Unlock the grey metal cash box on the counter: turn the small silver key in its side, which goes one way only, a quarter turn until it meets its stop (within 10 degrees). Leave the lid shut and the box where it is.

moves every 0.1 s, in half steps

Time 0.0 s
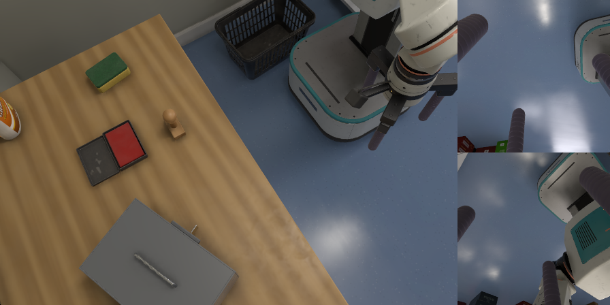C567 R513648456500600499451501587116e512626545 L561673338500600500451500587116e576624434

R502498503 L501498502500500500460
L493498500498496501460
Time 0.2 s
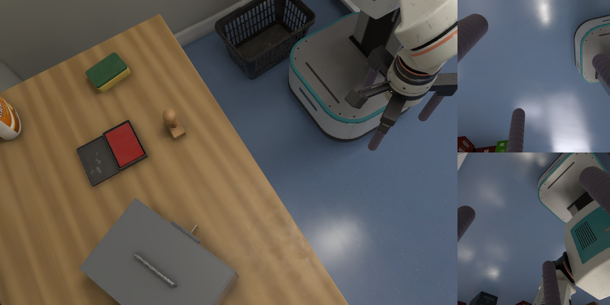C567 R513648456500600499451501587116e512626545 L561674338500600500450500587115e576624434

L481500496495490503460
R499500503 L466502488492484505460
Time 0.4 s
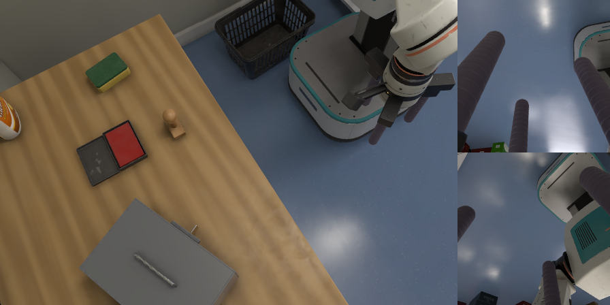C567 R513648456500600500451501587116e512626545 L559674337499600499447501585080e575624434

L454504484489480509460
L445506480487476513465
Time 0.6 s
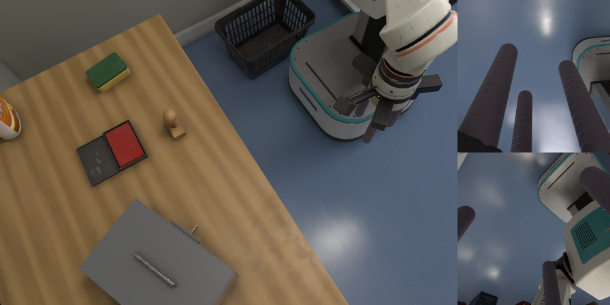C567 R512648456500600500451501587116e512626545 L553675334495600493439502579037e573625435

L438506478485472514500e468520506
L434504478485470514500e464524506
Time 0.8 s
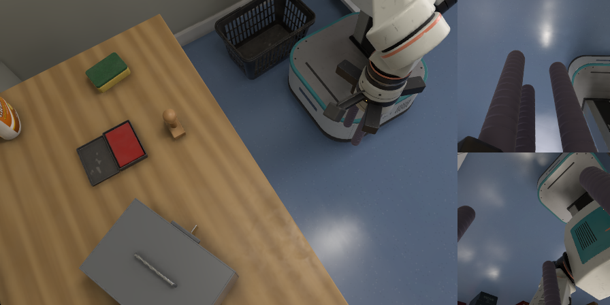C567 R513648456500600499451501587116e512626545 L546676332491599487430503572032e570627435

L431504477486470516500e467522507
L432504479486470519500e470520505
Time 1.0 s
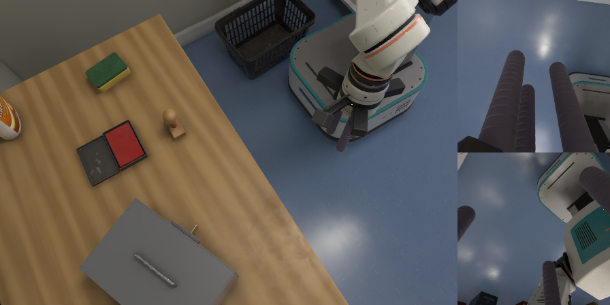C567 R512648456500600499451501587116e512626545 L538676329487597481422502563032e567629436

L434504478487470520500e471520507
L434506478488472519500e479516504
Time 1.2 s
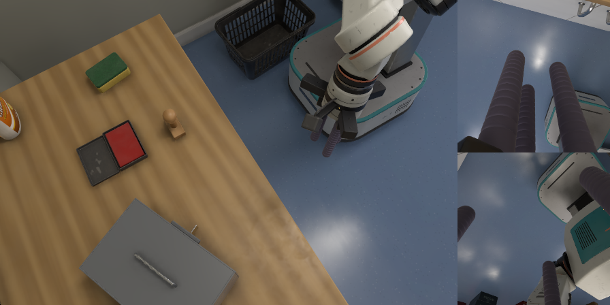C567 R512648456500600500451501587116e512626545 L532677327483596477417499556032e564631437

L434506478488472519500e492506503
L432506479490472521500e498502501
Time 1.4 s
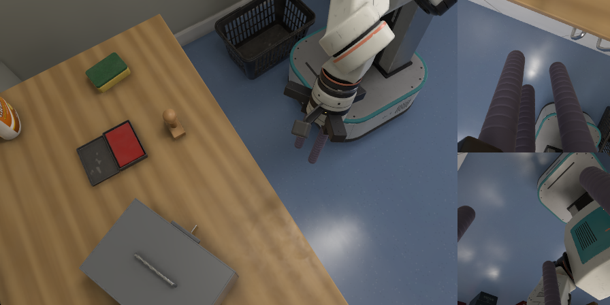C567 R512648456500600499451501587116e511626545 L525678324480594471412495547032e563632437

L435502480489472524500e496504500
L435504480489474524500e492506498
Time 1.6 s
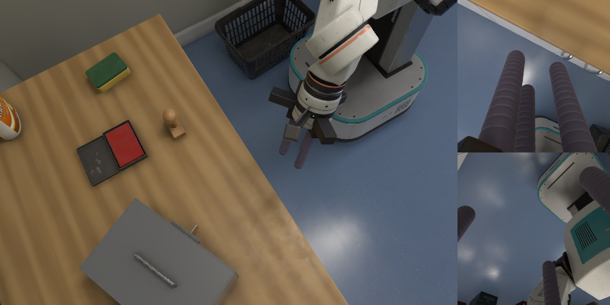C567 R513648456500600499451501587116e512626545 L515679321474590464407488535032e563632437

L434506478492474524500e488510496
L436506477492474524500e488510493
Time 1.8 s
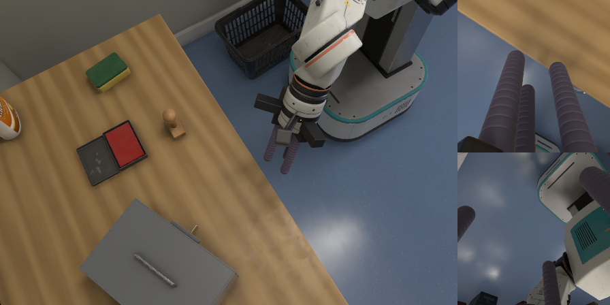C567 R512648456500600499451501587116e512626545 L508680318471586459405480526032e562633437

L436508477492474524500e484516494
L436508477493476526500e481518493
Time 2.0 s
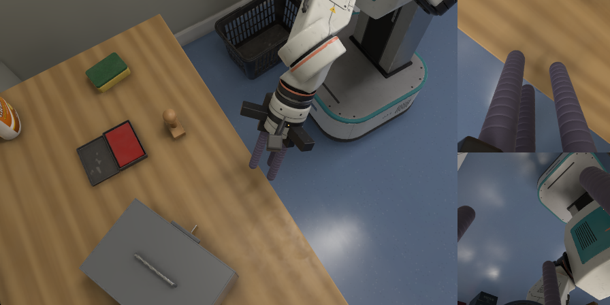C567 R512648456500600499451501587116e511626545 L500681316467582453406472517032e560634436

L435510475492476529500e482518490
L438510473492476529500
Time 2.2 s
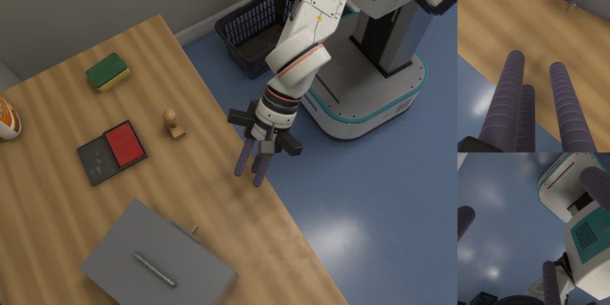C567 R512648456500600499451501587116e511626545 L495682313464579450407465511032e559636436

L441512474494478528500
L441514474495478529500
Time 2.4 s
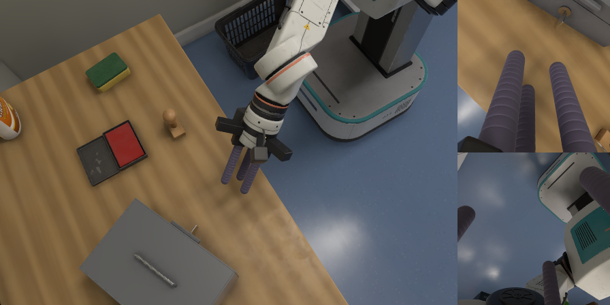C567 R512648456500600499451501587116e512626545 L486684310460573444412453502032e556639434

L441518471495478529500
L447518469495482529500
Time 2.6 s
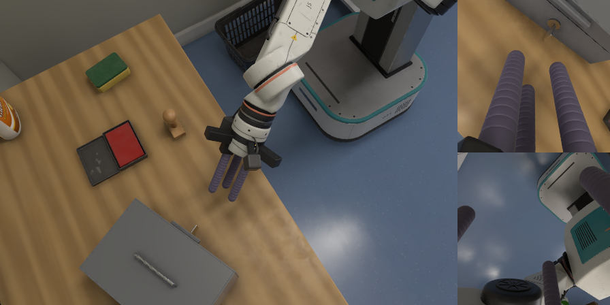C567 R512648456500600499451501587116e512626545 L481686307458569440416446497032e553643433

L458520472496484527500
L471516476497486521500
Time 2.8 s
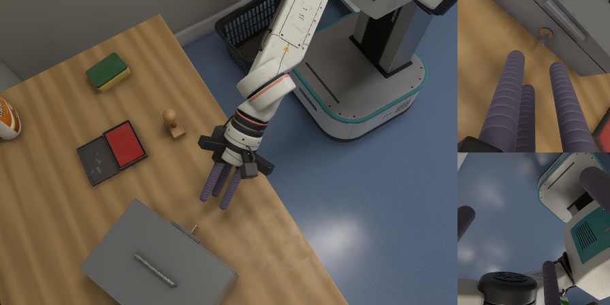C567 R512648456500600499451501587116e512626545 L475689303455563436423436491032e550646431

L478514481497490518500
L486512485497494514500
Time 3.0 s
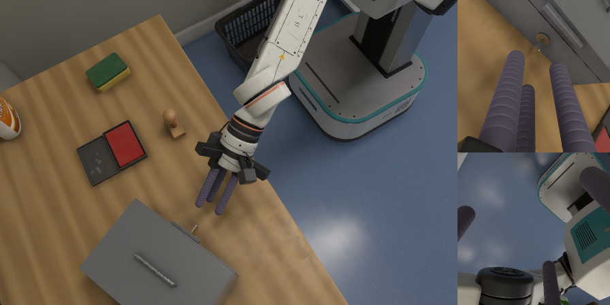C567 R512648456500600499451501587116e512626545 L473691301454559434428432489032e549648430

L491508489498496508500
L497502495499498506500
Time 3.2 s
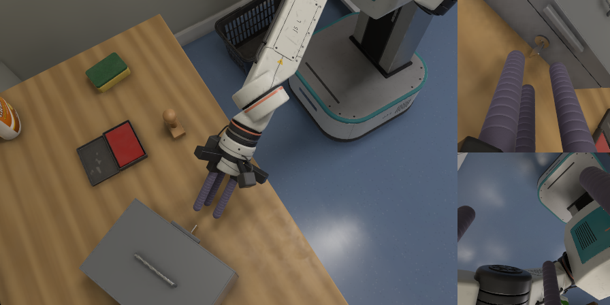C567 R512648456500600499451501587116e512626545 L472692300453558433429430488032e548649429

L500500500e492512498
Le492512498
